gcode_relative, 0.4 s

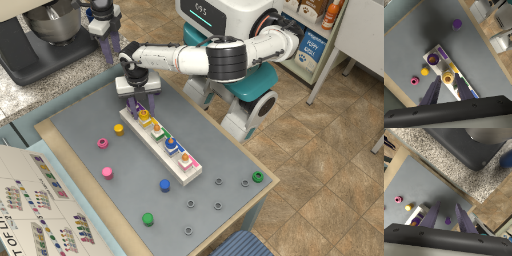R 360 -218 177, 0 0 -100, -87 -50 0, 48. L 410 20 114, 0 0 -100, -87 49 0, 44. Base. Camera 745 640 1019, -38 -43 -82, -76 66 1

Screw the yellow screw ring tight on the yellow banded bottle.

T2 G91 G1 X0.0 Y0.0 Z0.0 A0.0 B0.0 C-1.5 S0.0
